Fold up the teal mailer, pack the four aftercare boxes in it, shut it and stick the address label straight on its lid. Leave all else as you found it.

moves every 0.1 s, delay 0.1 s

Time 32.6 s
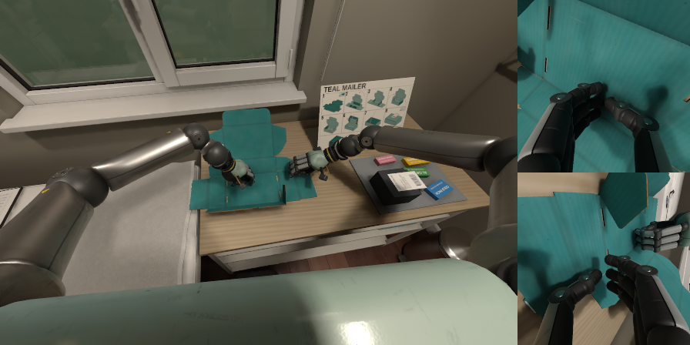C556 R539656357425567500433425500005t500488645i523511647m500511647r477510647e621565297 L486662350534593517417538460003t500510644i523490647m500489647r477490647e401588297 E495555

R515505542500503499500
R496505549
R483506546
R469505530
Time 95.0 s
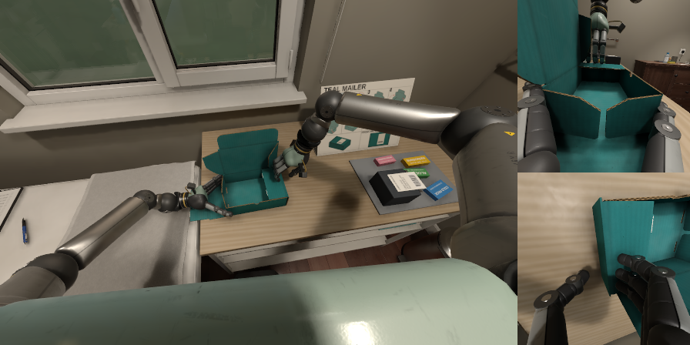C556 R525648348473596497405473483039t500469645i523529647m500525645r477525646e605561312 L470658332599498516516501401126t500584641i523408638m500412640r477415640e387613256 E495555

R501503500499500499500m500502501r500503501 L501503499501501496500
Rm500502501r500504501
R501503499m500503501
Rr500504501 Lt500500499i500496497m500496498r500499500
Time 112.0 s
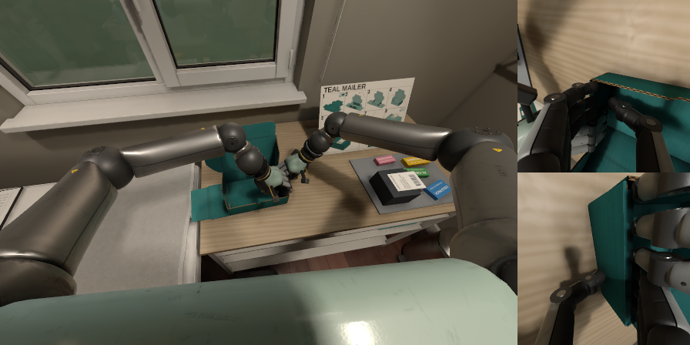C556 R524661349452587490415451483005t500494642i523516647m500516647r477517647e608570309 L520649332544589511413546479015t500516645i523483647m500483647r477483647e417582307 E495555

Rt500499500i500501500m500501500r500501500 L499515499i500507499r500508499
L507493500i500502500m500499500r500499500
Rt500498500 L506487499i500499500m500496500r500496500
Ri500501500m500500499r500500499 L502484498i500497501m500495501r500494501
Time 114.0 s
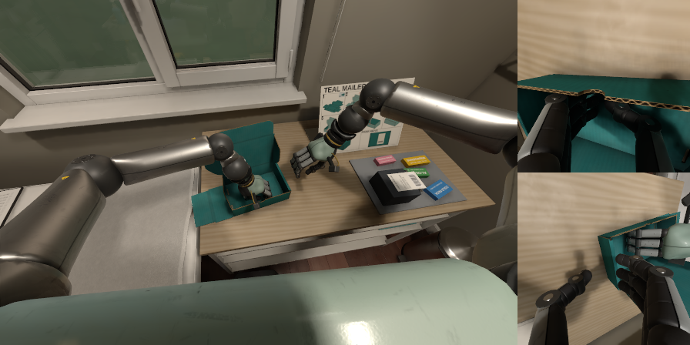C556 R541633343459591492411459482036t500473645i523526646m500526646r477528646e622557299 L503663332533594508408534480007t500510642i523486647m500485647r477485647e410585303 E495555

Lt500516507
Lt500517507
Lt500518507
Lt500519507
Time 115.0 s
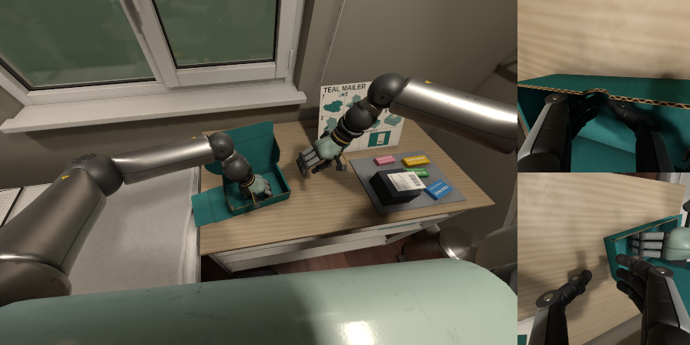C556 R545632342461592491410460482036t500473645i523526646m500526646r477527646e624555297 L503662332534594508408535480010t500513644i523486647m500485647r477485647e410585303 E495555

hold
Rt500502500i500498500m500499500r500499500 L499496498t500524506i500498500m500498500r500499500
R495499501500498499500t500505500i500496500m500496500r500496500 L498478498t500529505i500494500m500494500r500495500
R473498501502491495500i500496500e476490526 L495460498501499498500t500529502i500491500m500491500r500492500e489479504
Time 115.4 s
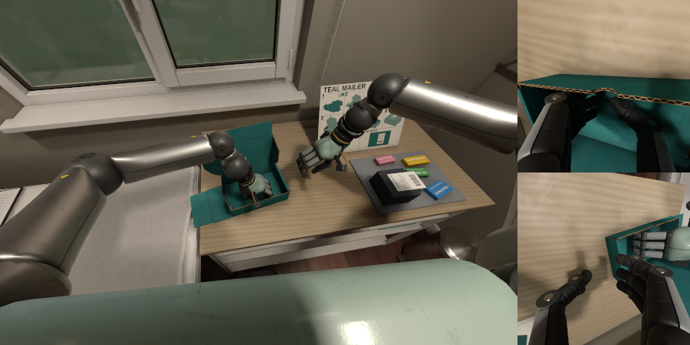C556 R545632342461592491410460482035t500474645i523525646m500526646r477526646e624555296 L503660332533594507408534480022t500524647i523485647m500484647r477484647e410584303 E495555

R449497500504486490500t500505500i500496500m500496500r500496500e454482545 L489448495502498495500t500506498m500493500
R438501493504489489500t500504500i500496500m500496500r500496500e445479545 L471454488503496490500t500490497
R440509486503495490500i500496500m500496500r500496500e445488537 L456467481504494484500t500485497
R449521484503499492500t500501500i500501500m500501500r500501500e451501529 L448478477504493482500t500488498
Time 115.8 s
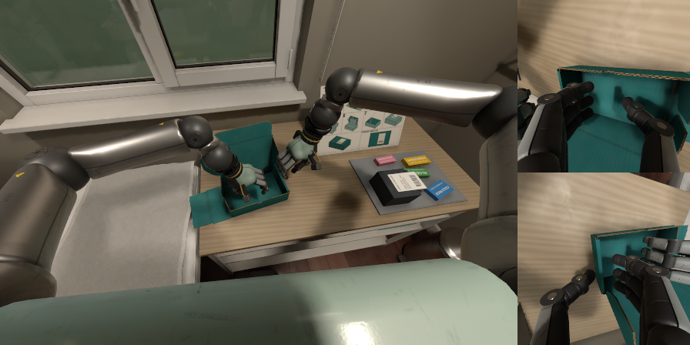C556 R524633340474596490410473467024t500479645i523521646m500521646r477521646e608549310 L495641328543590512413544477040t500535647i523477647m500477647r477477647e398576299 E495555

R457531486503500493500t500506499i500498500m500498500r500499500 L446482479504494483500
R471543491503500494500t500501500i500499500m500500501 L446491483504496487500
R484551496502500495500t500501500i500499500m500500501r500499500 L444499487503498490500
R493546499502500497500t500505498i500497499m500497499r500497499 L443504489502499493500
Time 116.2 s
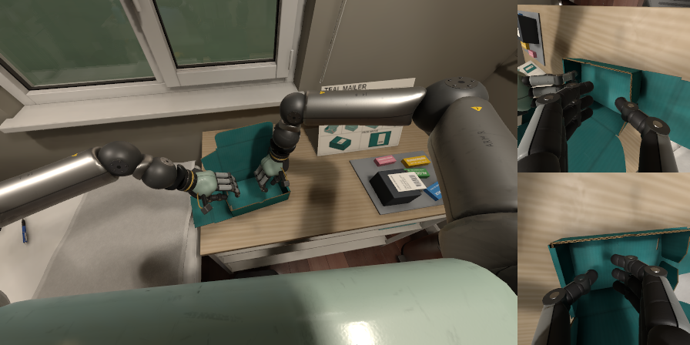C556 R509648336485599494407484466021t500482644i523519646m500520647r477520646e589553321 L472636321560577521427564474032t500526645i523476647m500476647r477477647e369575270 E495555

R498538500t500498501i500499501m500498500r500498501 L444510489502500494500
R500528499t500498501 L450521487502500494500
R501521499i500501500 L455531485502500494500
R501510499 L460535485502500495500
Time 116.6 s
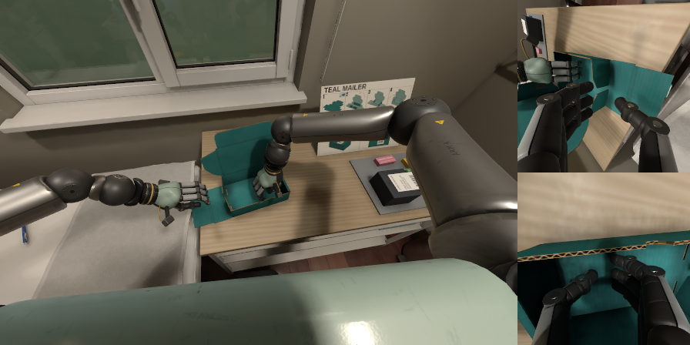C556 R507663336487599495407486466018t500483644i523518647m500518647r477518647e582563322 L449642316567571524434571476032t500526645i523476647m500476647r477477647e357567244 E495555

R500509499t500496502 L465536488501500496500
Rt500495503 L477534493
Rt500493503 L490529497500500499500
L499523499
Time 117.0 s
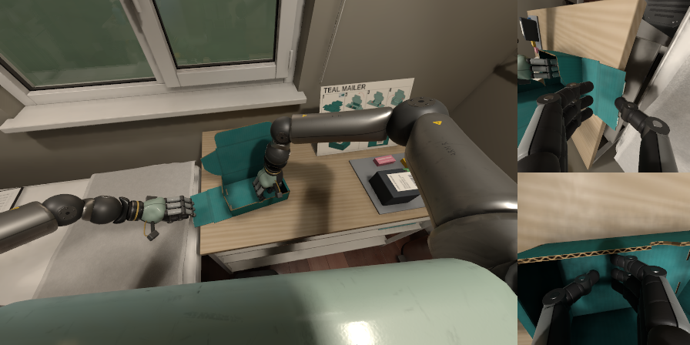C556 R508664337488599496407487466016t500484643i523519646m500518647r477518647e582564323 L436657312570567525437575478032t500526645i523476647m500476647r477477647e356566237 E495555

Rt500492504 L501517500
Rt500491504 L502509500
Rt500490505
hold
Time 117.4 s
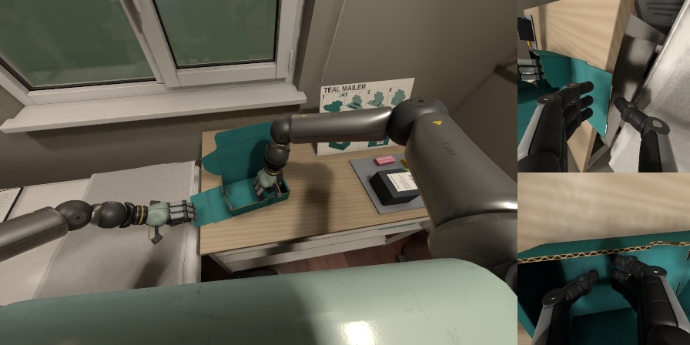C556 R508663337488599496407487466017t500483643i523519646m500518647r477518647e581564323 L436663312570567525437575477032t500526645i523476647m500476647r477477647e357570239 E495555

Rt500489505
Rt500489505
Rt500488505
L501499501
Rt500488505 L501499502
R501510499t500487505
hold
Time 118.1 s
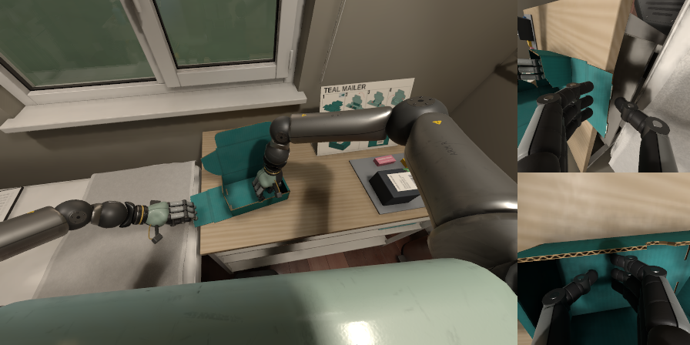C556 R507663337488599496407487466019t500482644i523519646m500518647r477518647e581563323 L436663313570567525437575477032t500526645i523476647m500476647r477477647e357570239 E495555

Rt500487504
Rt500486504 L501500500
L503500502
Rt500486504 L506500505
Rt500486504 L508499507
Rt500486504 L509499506
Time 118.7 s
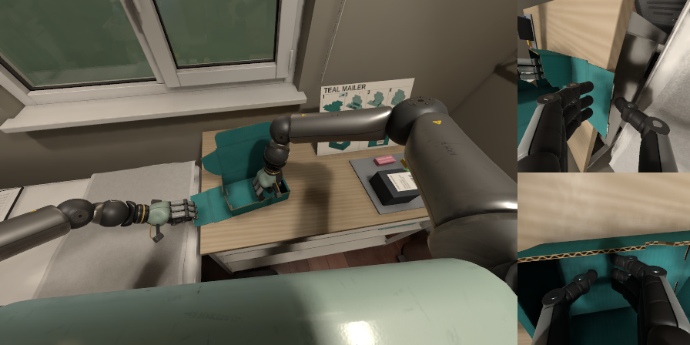C556 R507663337488599496407487466019t500481645i523519646m500518647r477518647e581563323 L437663314570567525437575477032t500526645i523476647m500476647r477477647e358570240 E495555

L508495503501500499500
L506486501501500498500
L503482500t500499499
L502483501500500499500
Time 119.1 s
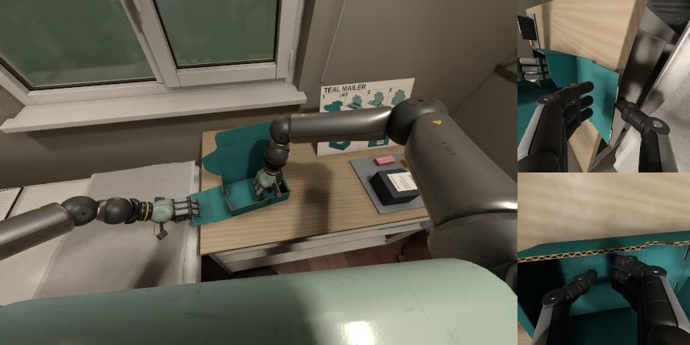C556 R507663337488599496407487466020t500481644i523519646m500518647r477518647e581563323 L440660315571565525438576478032t500526645i523476647m500476647r477477647e358571241 E495555

L504485502500500498500
L506485503501500498500
L509485503501500498500
L511486504501500498500
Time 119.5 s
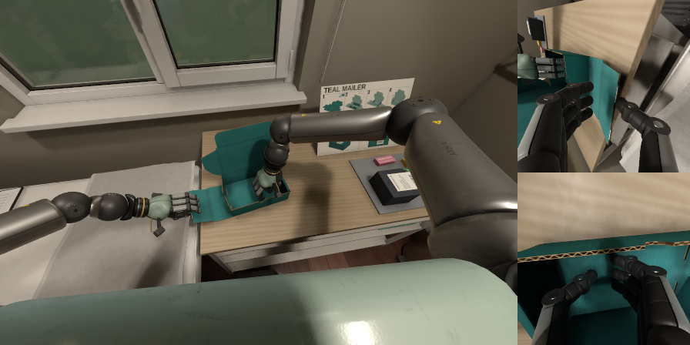C556 R507663337488599496407487466020t500481644i523519646m500518647r477518647e581563323 L442653316573563526440577479032t500526645i523476647m500476647r477477647e357568240 E495555

L513487504501500497500t500498500
L514489505
L507490503
L494490498500500501500
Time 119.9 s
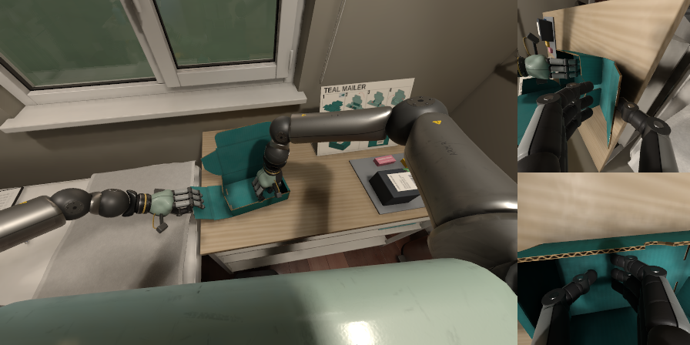C556 R507663337488599496407487466020t500481644i523519646m500518647r477518647e581563323 L446648317575561527443579479032t500526645i523476647m500476647r477477647e357568240 E495555

L482499493499500502500
Rt500487504 L476514491
L477527492
L483534494499500501500
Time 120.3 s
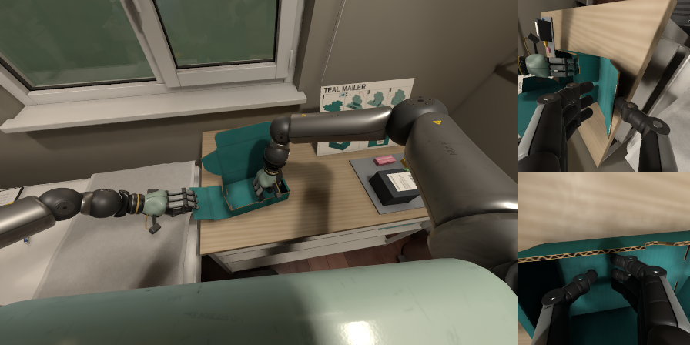C556 R507663337488599496407487466020t500481644i523519646m500518647r477518647e581563323 L440649315574562526441578479031t500525645i523476647m500476647r477477647e356565237 E495555

L493529497499500503500t500500499
Rt500487504 L502517500t500501500
Rt500487504 L509506503500500502500t500501500e501503507
Rt500487504 L513501505
